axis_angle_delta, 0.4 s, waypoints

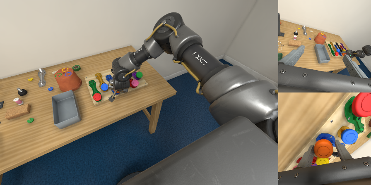R 648 -131 54, 57 2 -82, 46 82 34, 58. L 414 413 350, 84 -44 -31, -37 -89 25, 110. Base. Camera 120 -33 627, 59 -29 -76, -44 -90 0

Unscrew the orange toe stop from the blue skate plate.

right position: -0.1 -0.1 -0.1; rotation: 0.57 0.03 -0.82 53.6
left position: 0.0 0.0 0.0
base: 0.0 0.0 0.0
